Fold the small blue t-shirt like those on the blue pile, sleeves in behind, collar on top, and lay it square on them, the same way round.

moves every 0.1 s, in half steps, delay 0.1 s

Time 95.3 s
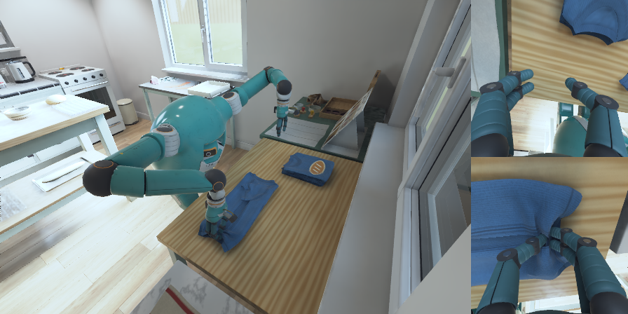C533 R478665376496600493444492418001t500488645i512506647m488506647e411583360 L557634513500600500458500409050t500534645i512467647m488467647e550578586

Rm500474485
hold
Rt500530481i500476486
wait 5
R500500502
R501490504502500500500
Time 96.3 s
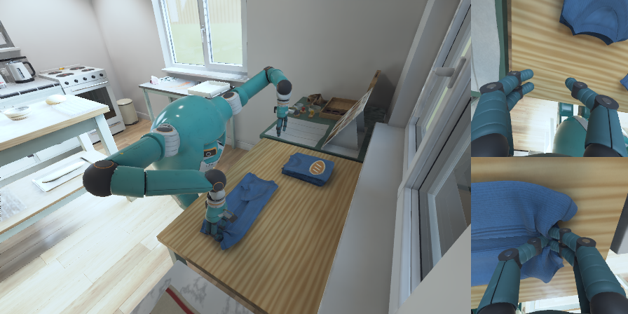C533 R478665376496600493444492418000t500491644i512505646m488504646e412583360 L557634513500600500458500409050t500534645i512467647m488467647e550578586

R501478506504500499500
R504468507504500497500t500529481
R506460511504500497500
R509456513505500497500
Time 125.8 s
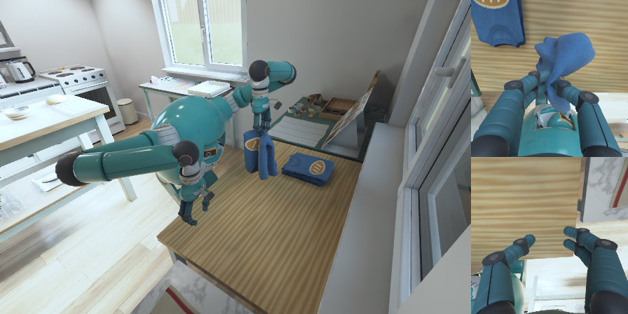C533 R464635373500600499443499418045t500468646i512530646m488530647e390581369 L525599448506600496441500419000t500509646i512496647m488492647e559560512

hold
hold
hold
hold
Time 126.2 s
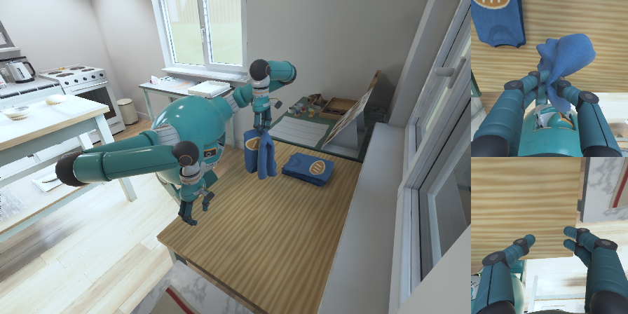C533 R464635373500600499443499418045t500468646i512530646m488530647e390581368 L525599448506600496441501419000t500509646i512496647m488492647e559560512

hold
hold
hold
hold
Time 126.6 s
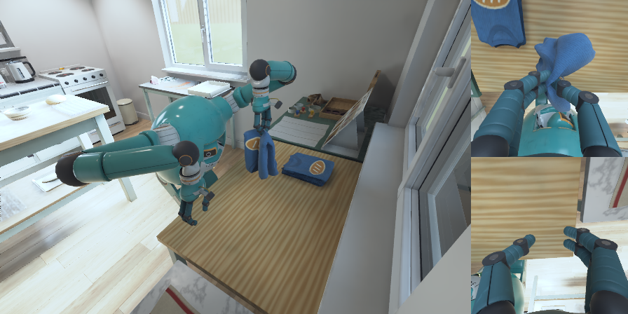C533 R464635373500600499443499418045t500468646i512530646m488530647e390581368 L525599448506600496441501419000t500509646i512496647m488492647e559560512

hold
hold
hold
hold
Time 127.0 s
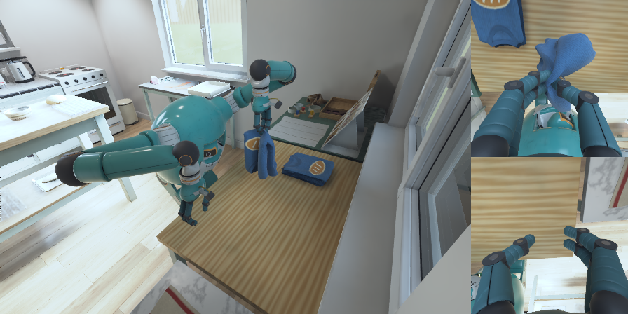C533 R464635373500600499443499418045t500468646i512530646m488530647e390581368 L525599448506600496441501419000t500509646i512496647m488492647e559560512

hold
hold
hold
hold
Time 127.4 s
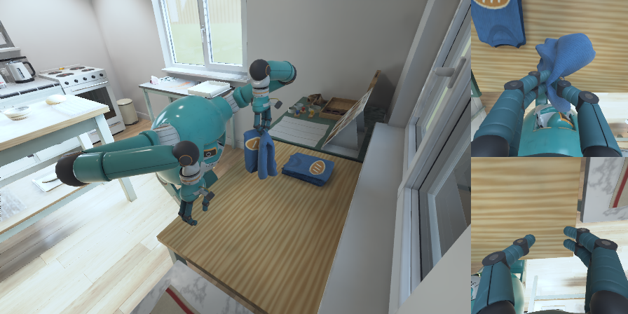C533 R464635373500600499443499418045t500468646i512530646m488530647e390581368 L525599448506600496441501419000t500509646i512496647m488492647e559560512

hold
hold
hold
hold
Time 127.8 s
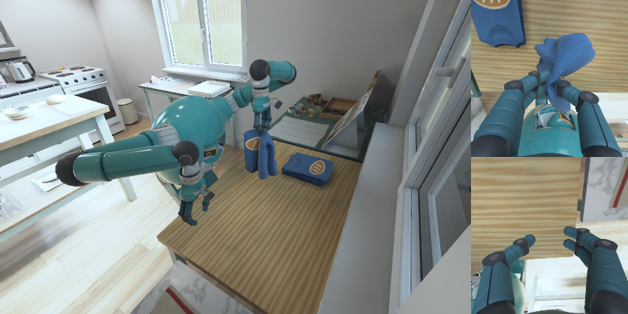C533 R464635373500600499443499418045t500468646i512530646m488530647e390581368 L525599448506600496441501419000t500509646i512496647m488492647e559560512

hold
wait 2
L501498504500504500500
L504498507500508500500
L509498513500512498500
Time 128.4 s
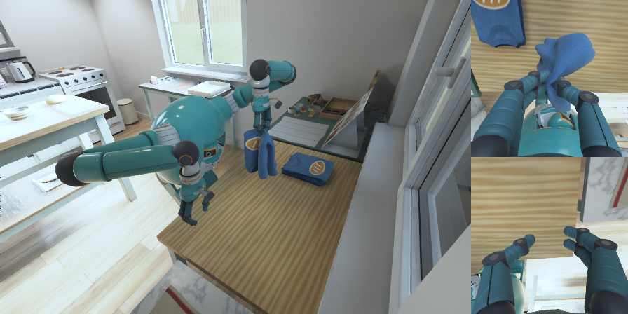C533 R464635373500600499443499418045t500468646i512530646m488530647e390581368 L525599448506600496440501420000t500509646i512496647m488492647e559560512

L512498518501516496500
L515496522501520496500e507500523
L517496523500522498500e506498529
L517496525500522498500e505494534
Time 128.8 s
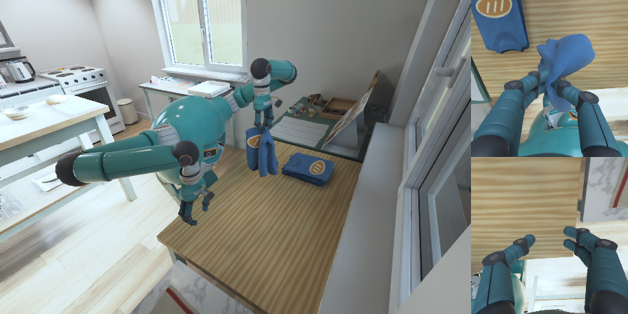C533 R464635373500600499443499418045t500468646i512530646m488530647e390581368 L528598452508600496431502427000t500509646i512496647m488493647e560561516

L517496525501522496500e501488535
L515496523501524496500e501490535
L515498523501524496500e506502527
L517498523501522496500e509510525
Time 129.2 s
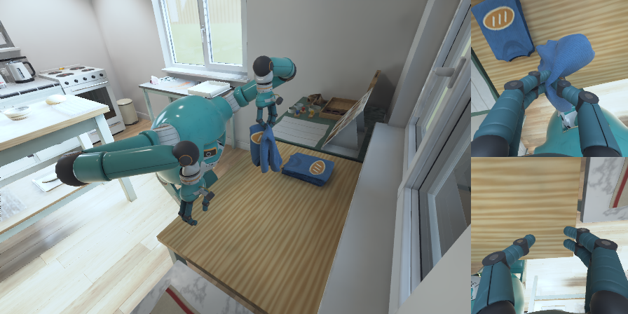C533 R464635373500600499443499418045t500468646i512530646m488530647e390581369 L532597458510599494419505442000t500509646i512496647m488493647e561559524

L519498523501522496500e507508525
L517498521501524496500
L517498521501524496500
L517500521502524498500
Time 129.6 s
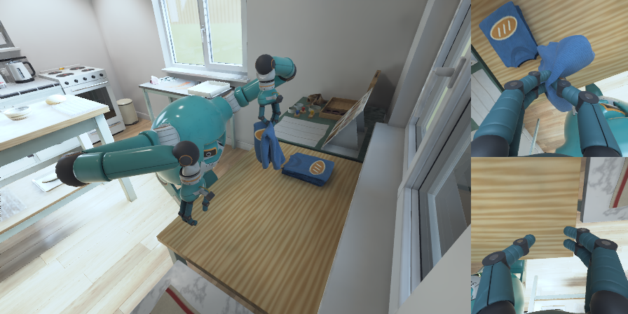C533 R464635373500600499443499418045t500468646i512530646m488530647e390581368 L535597463512599493410508457000t500509646i512496647m488493647e563561530

L519500521502522498500
L519500521499522496500e501500533
L516500519499524496500e495492538
L516498519501524496500e497496533
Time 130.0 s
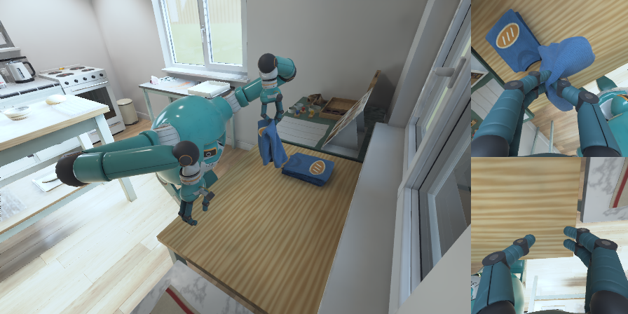C533 R464635373500600499443499418045t500468646i512530646m488530647e390581369 L539597466513599492405510471000t500509646i512496646m488493647e563563534

L516500519501522496500
L518500517503522495500
L518500517503522495500
L518502517503522495500
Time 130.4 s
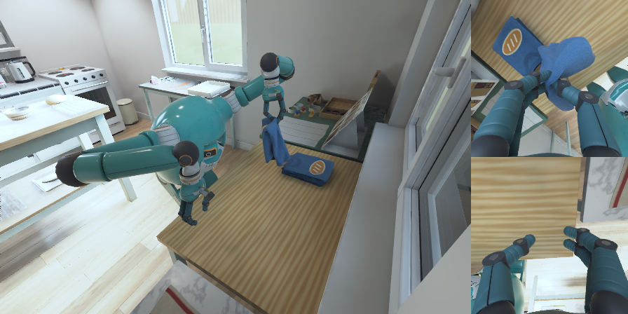C533 R464635373500600499443499418045t500468646i512530646m488530647e390581368 L543597471515598490402514488000t500509646i512496646m488493647e563563540

L518502519503524495500
L518502517503524495500
L518502517504522497500
L518504517504522497500
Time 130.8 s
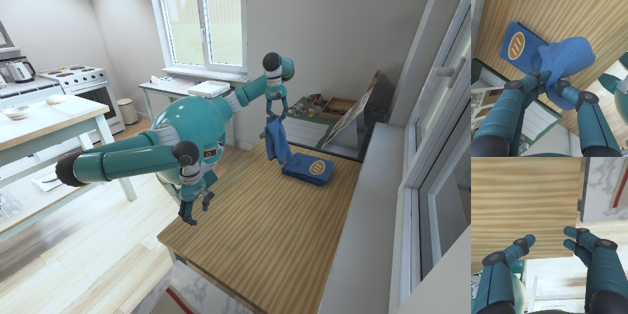C533 R464635373500600499443499418045t500468646i512530646m488530647e390581368 L547598475517598490402518507000t500509646i512496646m488493647e564566546

L517504515501522496500
L517504515501524496500
L517506515503524495500
L517506515503522495500e497504523
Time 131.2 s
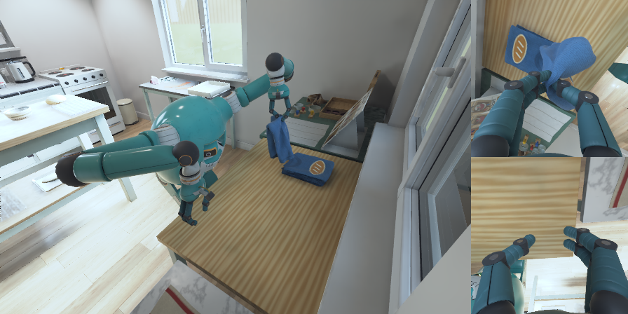C533 R464635373500600499443499418045t500468646i512530646m488530647e390581368 L550599478517598488405520522000t500509646i512496646m488493647e564568550

L517506515503522495500
L517504515503522495500
L519506512503522495500
L517506511503520495500
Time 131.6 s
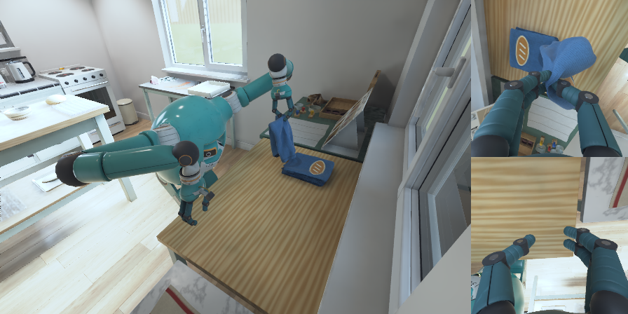C533 R464635373500600499443499418045t500468646i512530646m488530647e390581368 L555600481519597488411523540000t500509646i512496646m488493647e564570555

L514506509502518498500
L510504508502514498500
L507502505502510498500
hold
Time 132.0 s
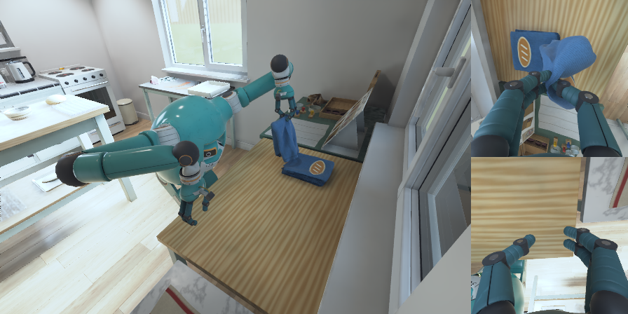C533 R464635373500600499443499418045t500468646i512530646m488530647e390581368 L557601483520597487417524550000t500509646i512496646m488493647e564571558

hold
hold
L500500502
hold
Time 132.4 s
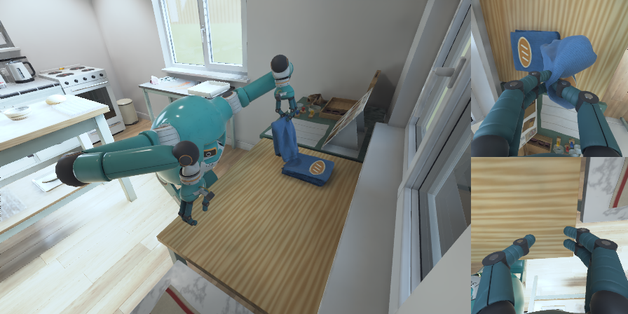C533 R464635373500600499443499418045t500468646i512530646m488530647e390581368 L558601483520597487418524552000t500509646i512496646m488493647e564571558

hold
hold
hold
hold
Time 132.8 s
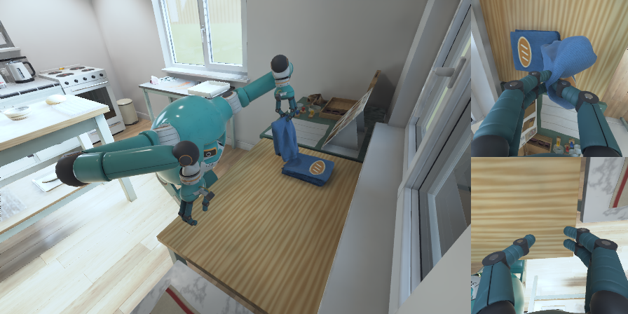C533 R464635373500600499443499418045t500468646i512530646m488530647e390581368 L558601483520597487418524552000t500509646i512496646m488493647e563572558

hold
hold
hold
hold
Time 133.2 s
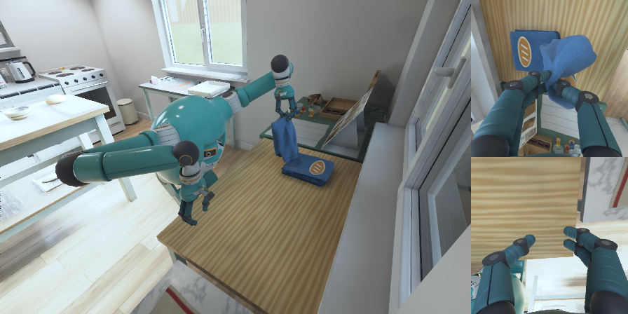C533 R464635373500600499443499418045t500468646i512530646m488530647e390581368 L558601483520597487418524552000t500509646i512496646m488493647e564572558

hold
hold
hold
hold
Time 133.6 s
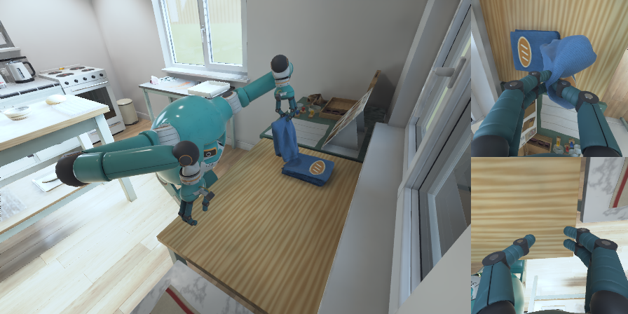C533 R464635373500600499443499418045t500468646i512530646m488530647e390581368 L558601483520597487418524552000t500509646i512496646m488493647e563572558

hold
hold
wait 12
L495498503500500502500
L489498506
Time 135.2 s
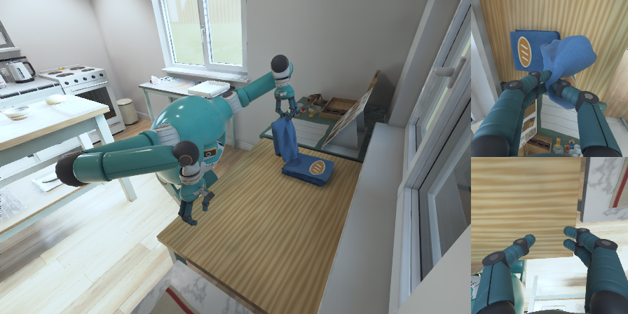C533 R464635373500600499443499418045t500468646i512530646m488530647e390581368 L558601483520597487418524552000t500509646i512496646m488493647e563572558

L482500512503500504500
L478502515503500504500
L475502517503500505500
L473502518504500507500
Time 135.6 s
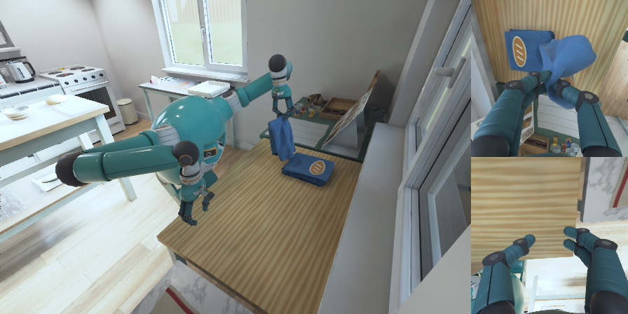C533 R464635373500600499443499418045t500468646i512530646m488530647e390581368 L553601487517598488417520552000t500509646i512496646m488493647e563571560

L473502518506500507500
L475504515506500507500
L477508515504500507500
L480510514504500507500e494496509
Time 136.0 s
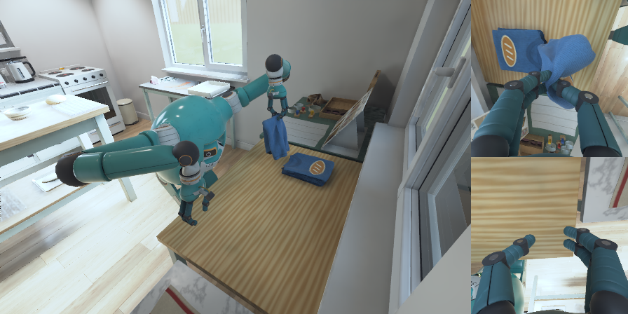C533 R464635373500600499443499418045t500468646i512530646m488530647e390581368 L548602490512599492416515553000t500509646i512496646m488493647e562571561

L482518512506502509500
L482526512506502509500
L489530508506500509500
L496528503506500509500
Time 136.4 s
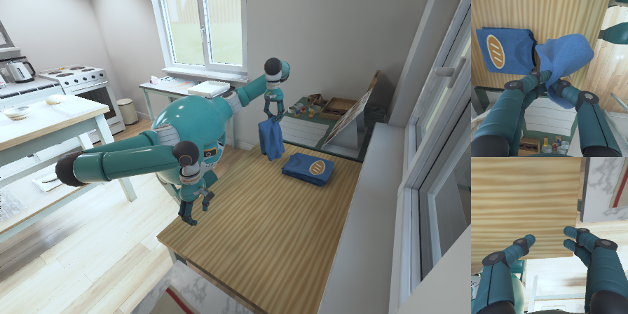C533 R464635373500600499443499418045t500468646i512530646m488530647e390581368 L544607493506600495416508554000t500509646i512496646m488493647e562571563

L507524494506500509500
L518522488506500507500
L525520483506500507500
L529518482506500507500
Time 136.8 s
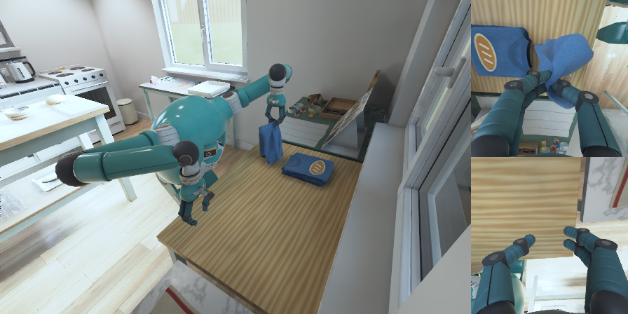C533 R464635373500600499443499418045t500468646i512530646m488530647e390581368 L546612491500600500416501554000t500509646i512496646m488493647e563574561

L529516482503500505500
L527516482503500505500
L525516483503500504500
L525516483503500504500
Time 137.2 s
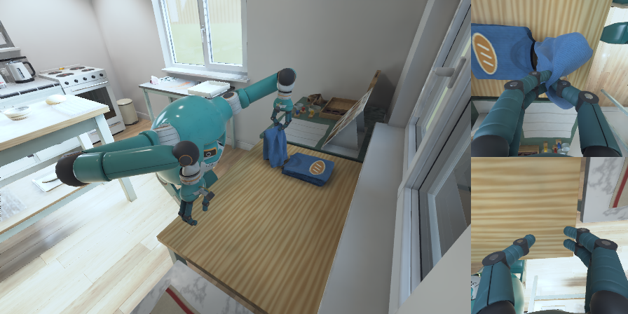C533 R464635373500600499443499418045t500468646i512530646m488530647e390581368 L552616487496600503416495553000t500509646i512496646m488493647e566577557

L525514485e505506487
L525512485503500504500e505502485
L525512483
L527514482501500504500
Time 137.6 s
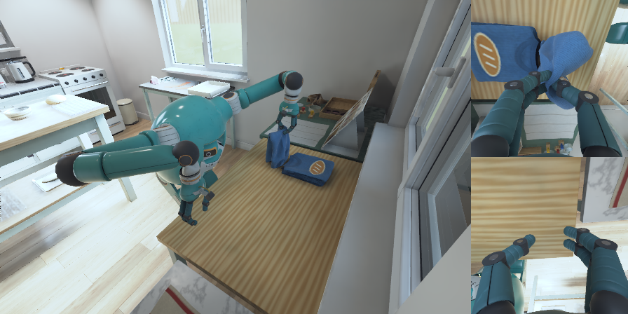C533 R464635373500600499443499418045t500468646i512530646m488530647e390580369 L558619483493600505416491553000t500509646i512496646m488493647e568579553

L527514482503500504500
L527512482503502504500
L525512483503502504500
L525514483503500504500
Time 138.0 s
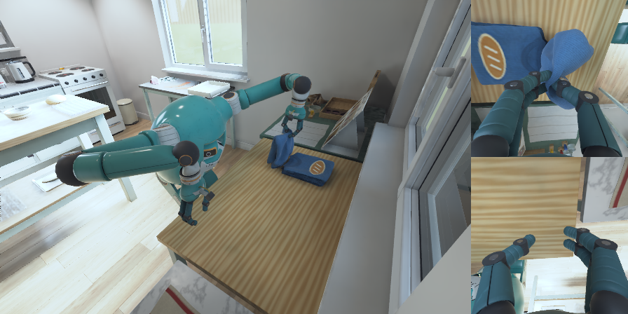C533 R464635373500600499443499418045t500468646i512530646m488530647e390580369 L563622480490599506416488554000t500509646i512496646m488493647e569580549

L525516485
L525516485500500502500
L525516483500500502500
L525516483503500504500
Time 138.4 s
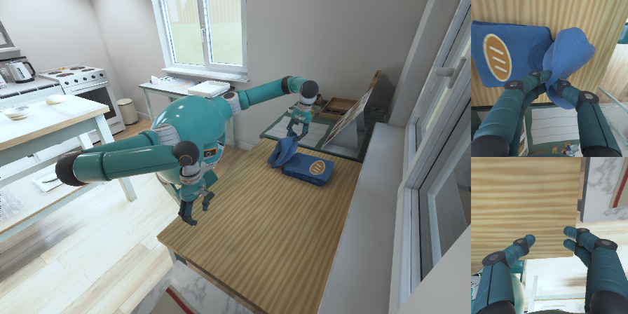C533 R464635373500600499443499418045t500468646i512530646m488530647e390580369 L569625477488599508416486553000t500509646i512496646m488493647e570583545

L523516485
L523518485502500502500
L523518485502500502500
L523518483501500504500e502504479
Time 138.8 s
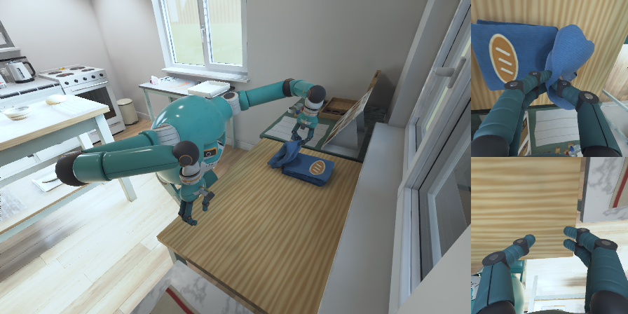C533 R464635373500600499443499418045t500468646i512530646m488530647e390580369 L574629473486598510417483553000t500509646i512496646m488493647e571586539

L525518485500500502500
L523516485500500502500
L520516486502500502500
L518514488
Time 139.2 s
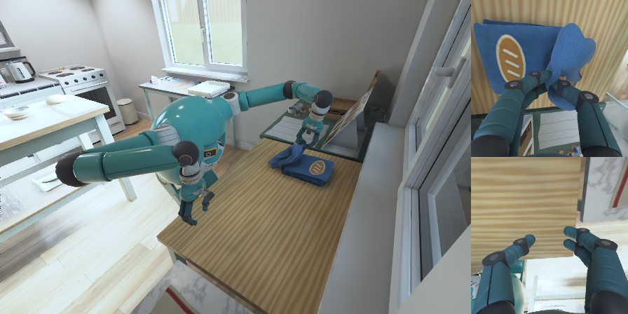C533 R464635373500600499443499418045t500468646i512530646m488530647e390581368 L579632470484598511417481552000t500509646i512496646m488493647e572586536

L514510491500500502500
L511508494
hold
hold
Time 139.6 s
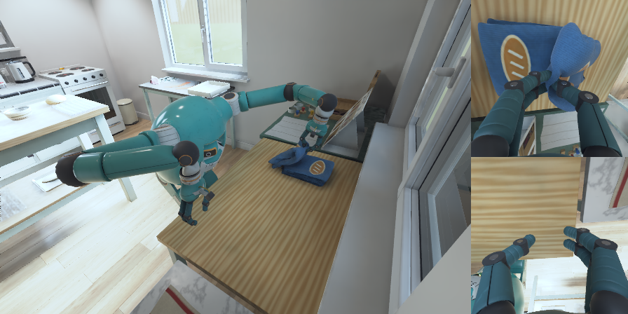C533 R464635373500600499443499418045t500468646i512530646m488530647e390581368 L582635468483598511417479552000t500509646i512496646m488493647e572588533

hold
hold
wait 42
L504502497
L507506494
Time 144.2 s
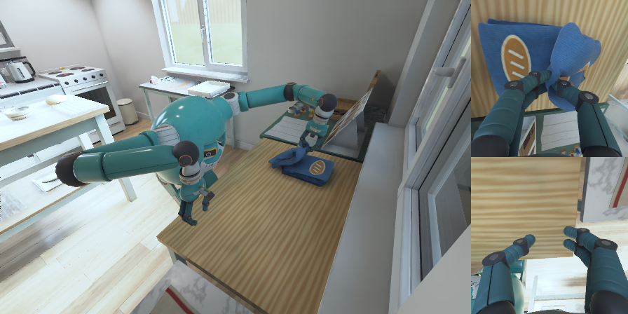C533 R464635373500600499443499418045t500468646i512530646m488530647e390581368 L582635468483598511417480552000t500509646i512496646m488493647e572588532

L511510494
L514510491
L518512488
L520516488
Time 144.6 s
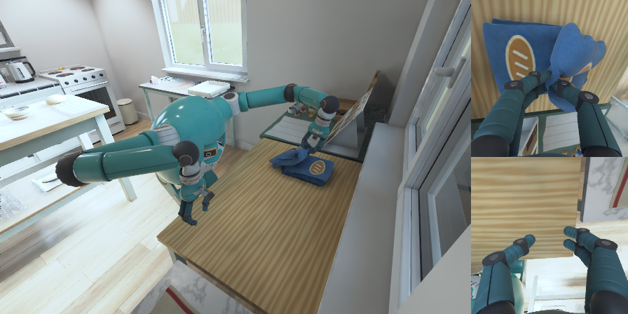C533 R464635373500600499443499418045t500468646i512530646m488530647e390581368 L584637466483598511417479552000t500509646i512496646m488493647e572589531

L520516488
L522516487
L522514487
L522514485
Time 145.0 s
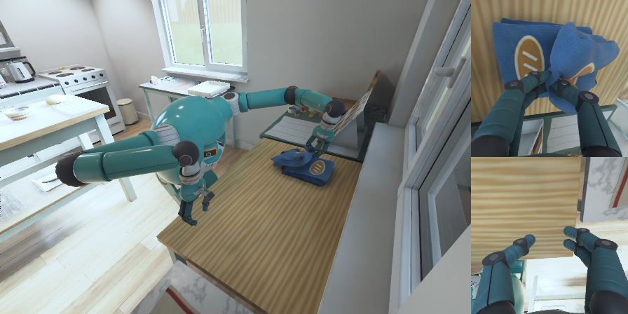C533 R464635373500600499443499418045t500468646i512530646m488530647e390581368 L590640463483598511417479552000t500509646i512496646m488493647e572591525

L522514485
L522514487
L522514487
L522514487
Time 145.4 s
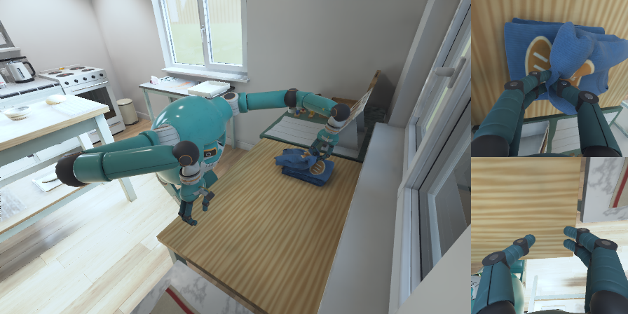C533 R464635373500600499443499418045t500468646i512530646m488530647e390581368 L594643461482598511417479552000t500509646i512496646m488493647e571593520

L522514485
L522514485500502498500
L522512485
L522512485500500498500
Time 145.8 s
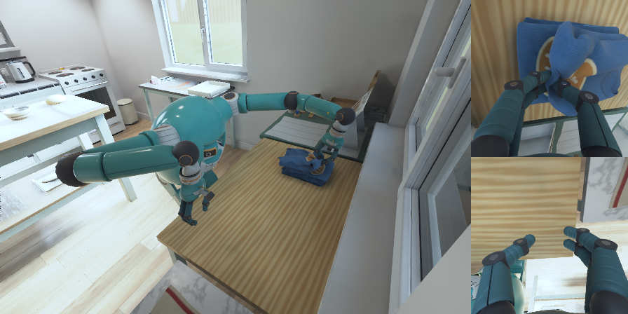C533 R464635373500600499443499418045t500468646i512530646m488530647e390581368 L598646458483598511418480553000t500509646i512496646m488493647e570594516

L520510488
L518510490498500498500
L514506491
L509506494500500498500
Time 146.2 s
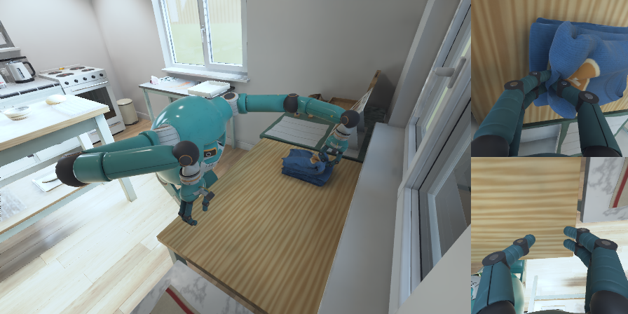C533 R464635373500600499443499418045t500468646i512530646m488530647e390581368 L602648455484598510417481553000t500509646i512496646m488493647e569595510

hold
L502502500500500500500
hold
hold
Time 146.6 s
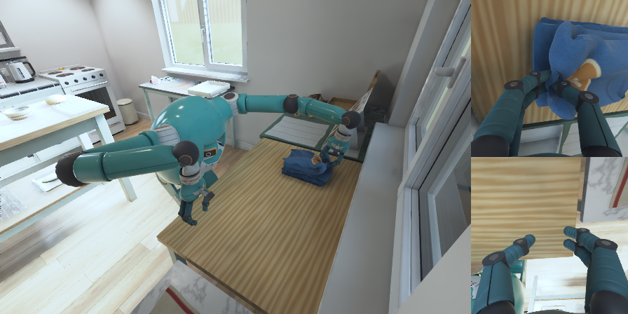C533 R464635373500600499443499418045t500468646i512530646m488530647e390581368 L603649455484598511417481553000t500509646i512496646m488493647e568596508

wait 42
L502500498500500498500m500527485
L504498497497500496500t500474483i500518489m500521488
L505498497497500495500t500493494i500500497m500503496
L505500497497500495500t500513499i500482500m500486499
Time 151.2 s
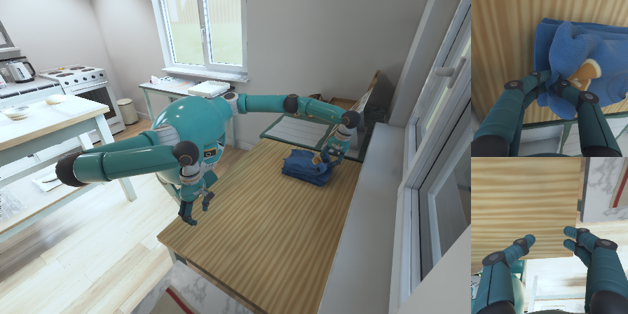C533 R464635373500600499443499418045t500468646i512530646m488530647e390581368 L604648455486599509417483553000t500509645i512496646m488493647e569595509

L505500495495500495500t500519501i500478501m500482500
L505500497495500495500t500521501i500477501m500481500
L504500497497500495500t500511501i500489501m500489501
L504500497497500496500t500503500i500497500m500497500
